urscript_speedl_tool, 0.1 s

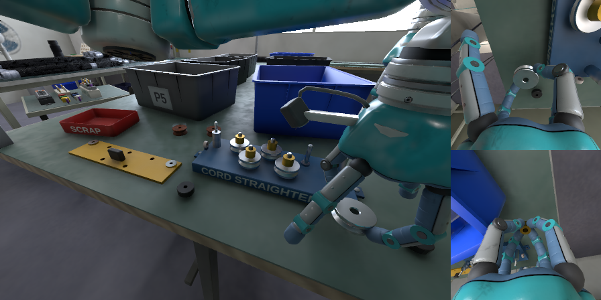R 328 110 327, -1 100 0, 6 0 -100, 10, tips 0 -12 122, 11 0 122, 0 12 123, -13 0 122. L 148 163 121, 0 100 -2, -32 2 95, 33, tips 0 24 122, 86 0 117, 0 -22 123, -87 0 116. Base. Head 22 32. Camera 211, 0 54 84, 100 0 0

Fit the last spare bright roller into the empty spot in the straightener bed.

speedl(in_tool([0.000, 0.000, 0.000, 0.00, 0.00, 0.00]), a=5) # right
rq_move(255) # right
set_thumb([0.000, 0.000, 0.000]) # right
set_index([0.000, 0.000, 0.000]) # right
set_middle([0.000, 0.000, 0.000]) # right
set_ring([0.000, 0.000, 0.000]) # right
speedl(in_tool([-0.029, 0.123, -0.101, 0.00, 0.02, 0.67]), a=5) # left
rq_move(219) # left
set_thumb([0.000, 0.000, 0.000]) # left
set_index([-0.019, 0.000, 0.001]) # left
set_middle([0.000, 0.000, 0.000]) # left
set_ring([0.016, 0.000, 0.012]) # left
set_base([0.000, 0.000, 0.00])
set_head([0.00, 0.00])
